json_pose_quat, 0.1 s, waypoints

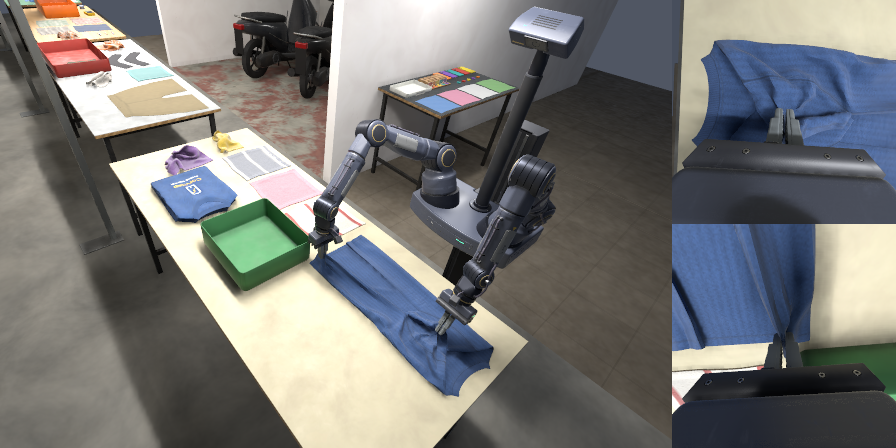R 593 -254 45, 0 0 -100, 100 0 0, 5. L 508 244 66, 43 0 -90, -1 -100 0, 4. Base. Camera 1254 502 1045, -53 -56 -64, -77 64 8
{"right": {"position": [0.593, -0.254, 0.045], "rotation": [0.000, 0.708, 0.707, 0.001], "gripper": 0.005}, "left": {"position": [0.508, 0.244, 0.066], "rotation": [0.000, -0.976, 0.004, -0.218], "gripper": 0.004}, "base": [0.000, 0.000, 0.000]}

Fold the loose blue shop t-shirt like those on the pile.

{"right": {"rotation": [0.001, 0.704, 0.710, 0.001], "gripper": 0.004}, "left": {"position": [0.501, 0.244, 0.059], "rotation": [0.001, -0.974, 0.004, -0.225], "gripper": 0.000}}
